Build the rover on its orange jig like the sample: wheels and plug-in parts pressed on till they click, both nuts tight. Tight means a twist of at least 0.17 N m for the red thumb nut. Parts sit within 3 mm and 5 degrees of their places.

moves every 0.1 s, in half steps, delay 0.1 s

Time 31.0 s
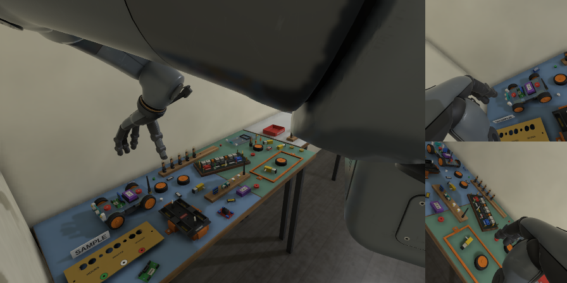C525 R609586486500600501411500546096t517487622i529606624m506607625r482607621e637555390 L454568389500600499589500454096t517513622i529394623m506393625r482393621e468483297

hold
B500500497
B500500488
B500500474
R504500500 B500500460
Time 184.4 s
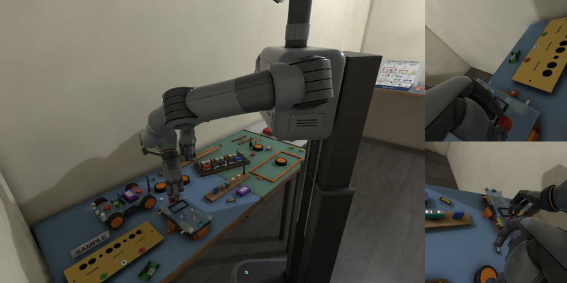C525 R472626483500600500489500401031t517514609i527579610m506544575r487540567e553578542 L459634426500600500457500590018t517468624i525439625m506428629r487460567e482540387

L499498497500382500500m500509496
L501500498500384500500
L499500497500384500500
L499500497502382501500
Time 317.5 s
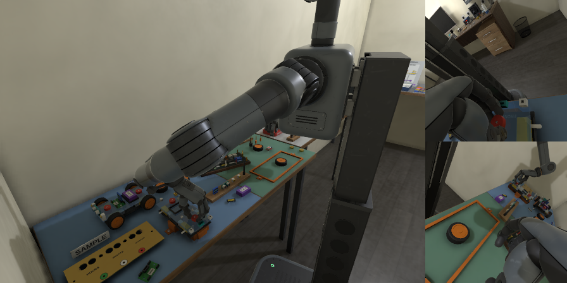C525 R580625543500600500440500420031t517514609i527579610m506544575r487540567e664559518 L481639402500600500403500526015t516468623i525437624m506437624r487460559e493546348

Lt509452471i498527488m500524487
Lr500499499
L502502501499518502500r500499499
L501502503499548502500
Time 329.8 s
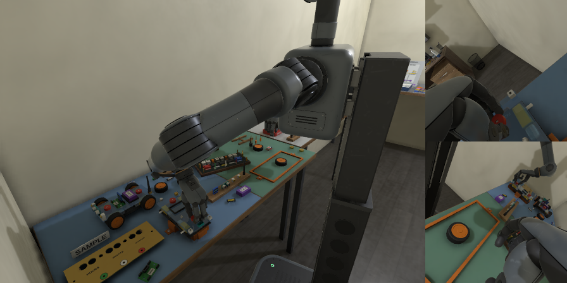C525 R580625543500600500440500420031t517514609i527579610m506544575r487540567e664559518 L481639402499600500434500575013t520467623i525436624m506439623r486457557e488546354

hold
L502502501500534500500
L503502499500562500500e488490516
L502502501500548500500
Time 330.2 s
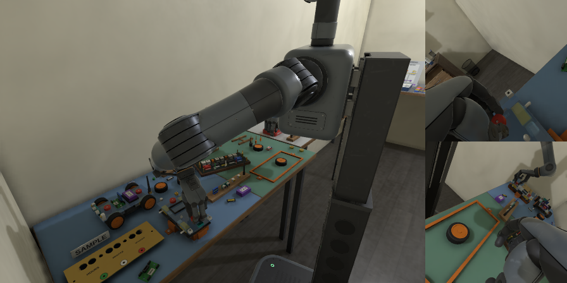C525 R580625543500600500440500420031t517514609i527579610m506544575r487540567e664559518 L481639402500600500446500584013t520467623i525436624m506439624r486457557e487546355

hold
Lt500454471
hold
L503502499502510501500
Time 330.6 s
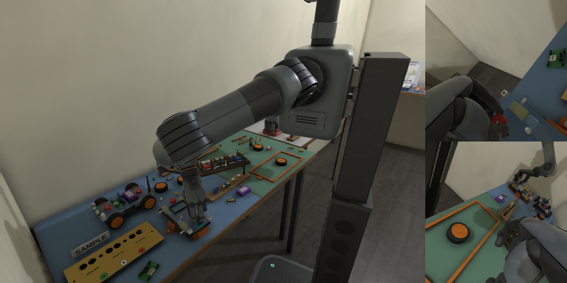C525 R580625543500600500440500420031t517514609i527579610m506544575r487540567e664559518 L481639402500600499457500590013t520467623i525436625m506439624r486457557e486545357

L503502499502536501500
L503502499500560500500t499454471
L502504501500546500500
L502502501502520501500
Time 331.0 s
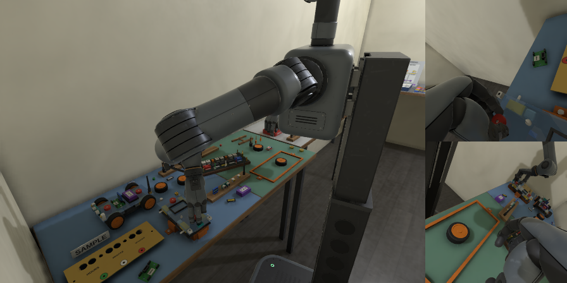C525 R581625543500600500440500420031t517514609i527579610m506544575r487540567e664559518 L481639402500600499481501598013t520467623i525435625m506439624r486457557e486544357

hold
hold
L503504499500536500500
L503504499500562500500t498454472i498529487
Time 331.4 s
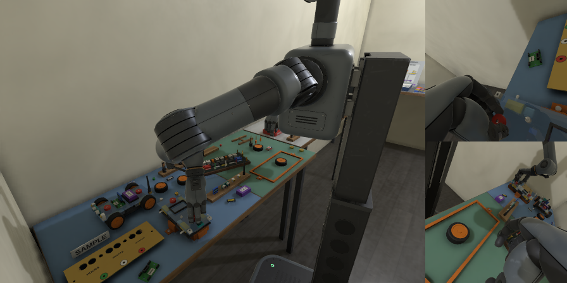C525 R580625543500600500440500420031t517514609i527579610m506544575r487540567e664559518 L481639402500600500487500599013t520467623i525435625m506439624r486457557e485544357

L503502499502548501500
L503502499502522501500
hold
hold
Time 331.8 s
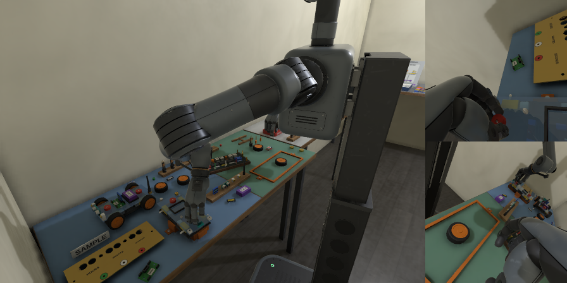C525 R580625543500600500440500420031t517514609i527579610m506544575r487540567e664559518 L481639402499600500513500599013t520467623i525436625m506438624r486457557e485542357

L503502499500536500500t497454471
L503502499500562500500
L503502499500548500500
L501502498501522498500
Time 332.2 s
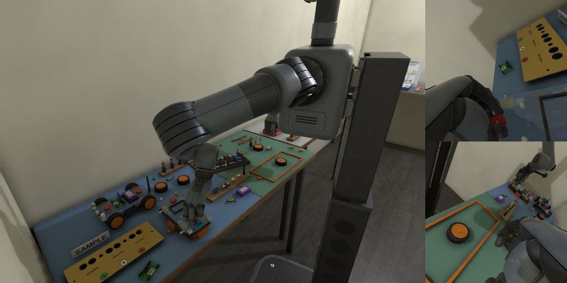C525 R581625543500600500440500420031t517514609i527579610m506544575r487540567e664559518 L481639402499600500537501593014t519467623i525436625m506438624r486457557e485540357

Lt497454472
hold
L501502498500510500500
L503502499500536500500
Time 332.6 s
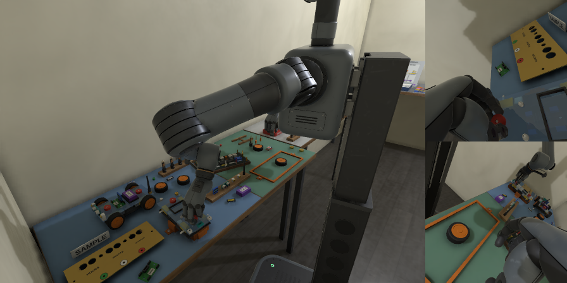C525 R580625543500600500440500420031t517514609i527579610m506544575r487540567e664559518 L481639402500600500541500591014t519467623i525436625m506438624r486457557e485540356

L501502498502560501500
L497500508503548499500t519471482i498522490m500518490
Lt519475484m500521489
Lt518475483m500523488
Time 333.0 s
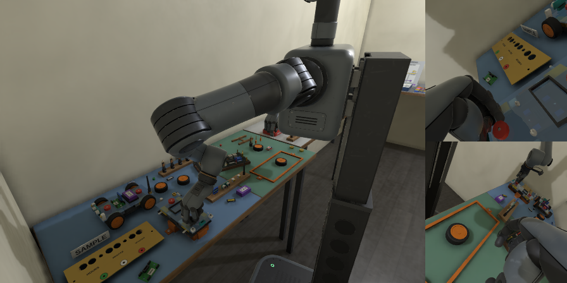C525 R580625542500600500440500420031t517514609i527579610m506544575r487540567e664559518 L480640400500600499565501576000t504445614i524449621m506442623r486457557e486537354

R504502505 L509500512t517474482i499518491m500525487
Lt517473482i498519490m500526486
L507502511503502499500t517473481i498520489m500526485
Lt516475482i498519490m500525486r500500499
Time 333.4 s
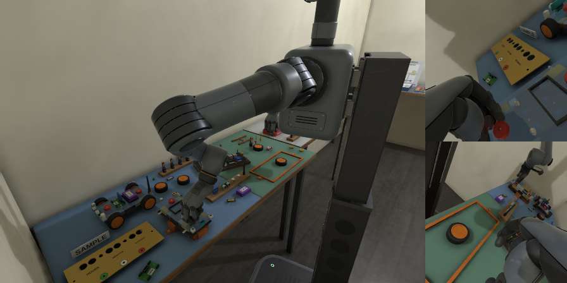C525 R580625542500600500440500420031t517514609i527579610m506544575r487540567e664559518 L481639400499600499566501575000t506445615i524448622m506441624r486457557e486536354

Lt515480487i499516493m500522489r500499498
L502498504500500500500t514486491i499512495m500518492r500499498
Lt513492495i499510496m500515494r500499498
Lt511498498i500506498m500511496r500499498
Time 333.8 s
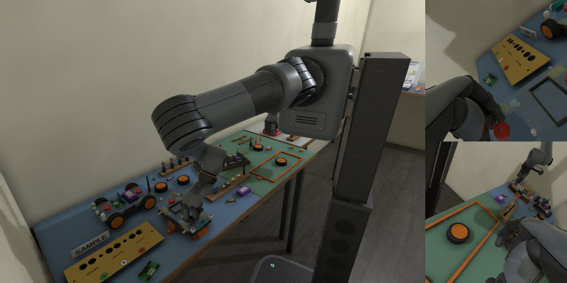C525 R581625542500600500440500420031t517514609i527579610m506544575r487540567e664559518 L480639400499600499565502576000t509446615i524449622m506441625r486456555e486536354

Lt509505501i500502499m500507498r500499498
L503502507t507512504i500498501m500503500
L504504512503488499500t508492496i499508496m500514494r500500501
L508508521504464498500t510476485i499518490m500523486r500501503
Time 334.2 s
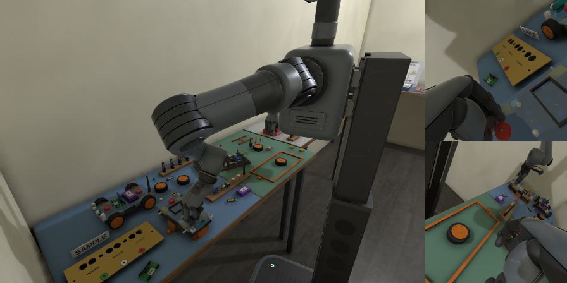C525 R581625542500600500440500420031t517514609i527579610m506544575r487540567e664559518 L481639400499600499565502576000t513448615i524448623m506441626r486457554e486536354

L509508524504460498500t511471480i498522488m500526483
L509508520504478498500t510473481
L508508517m500528482
Lt509476482i498523487
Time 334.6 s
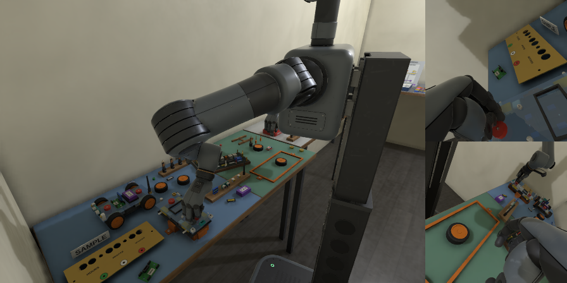C525 R580625542500600500440500420031t517514609i527579610m506544575r487540567e664559518 L481639401500600499547501588000t515442613i524446623m506440626r486457557e485539356

hold
L507504511t508480487i498520489m500526484
L505498508503500499500t504500501i500507496m500513492r500501504
L504496505t502525509i501491501m500497497r500501505
